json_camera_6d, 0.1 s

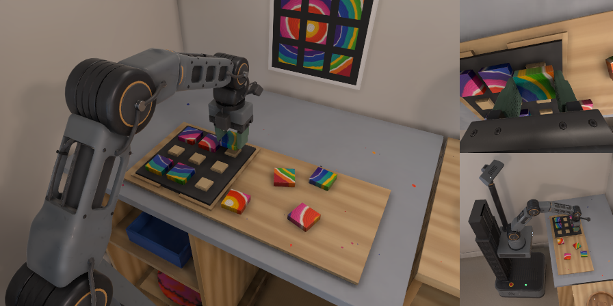R 6 -39 918, 5 76 65, 86 30 -42, 50. Base. Camera 636, -5 -76 -65
{"arm": {"position": [0.006, -0.039, 0.918], "rotation": [0.512, -0.574, 0.639, 0.858, 0.302, -0.416], "gripper": 0.050}, "base": [0.000, 0.000, 0.000]}

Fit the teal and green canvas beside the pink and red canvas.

{"arm": {"position": [0.006, -0.034, 0.920], "rotation": [0.512, -0.574, 0.639, 0.857, 0.302, -0.417], "gripper": 0.042}, "base": [0.000, 0.000, 0.000]}
